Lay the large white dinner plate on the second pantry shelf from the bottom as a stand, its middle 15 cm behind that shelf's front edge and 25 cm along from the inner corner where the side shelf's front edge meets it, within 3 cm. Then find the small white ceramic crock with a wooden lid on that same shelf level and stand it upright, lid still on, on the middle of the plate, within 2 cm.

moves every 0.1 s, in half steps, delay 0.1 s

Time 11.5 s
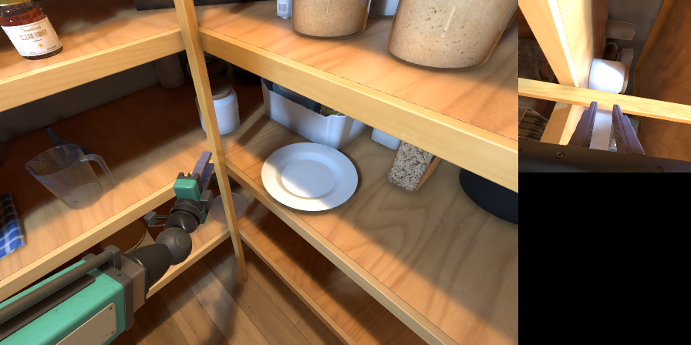C544 R457618391511506599500400506030e442603299

R432476585502496500500
R441478590502496500500
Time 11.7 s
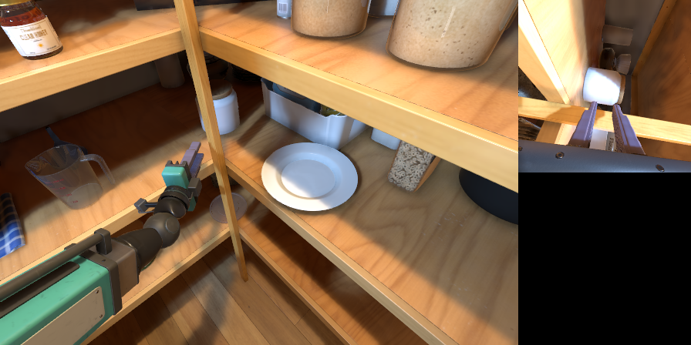C544 R449615399509505599500400505030e436602307

R451478594
R459480593502498500500
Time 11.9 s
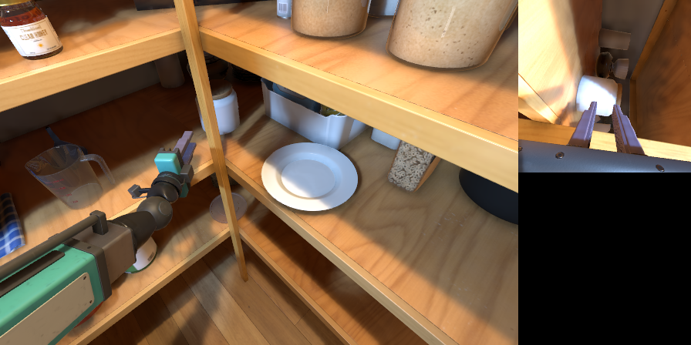C544 R443613409508505600500400505030e431600315

R469482577
R480488553
